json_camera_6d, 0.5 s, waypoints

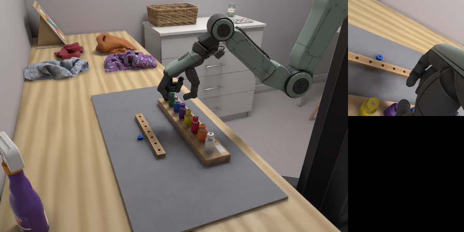R 15 -53 938, -1 90 43, -100 0 -1, 15, tips 22 32 129, 23 81 130, 8 52 89, -13 49 80. Camera 512, 0 -88 -48
{"arm": {"position": [0.015, -0.053, 0.938], "rotation": [0.003, 0.433, -0.901, -1.000, -0.005, -0.005], "gripper": 0.015, "thumb": [0.022, 0.032, 0.129], "index": [0.023, 0.081, 0.130], "middle": [0.008, 0.052, 0.089], "ring": [-0.013, 0.049, 0.080]}}

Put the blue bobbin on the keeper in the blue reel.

{"arm": {"position": [-0.059, -0.002, 0.908], "rotation": [-0.525, 0.365, -0.769, -0.851, -0.257, 0.459], "gripper": 0.015, "thumb": [0.023, 0.032, 0.128], "index": [0.023, 0.081, 0.130], "middle": [0.008, 0.052, 0.089], "ring": [-0.013, 0.049, 0.079]}}
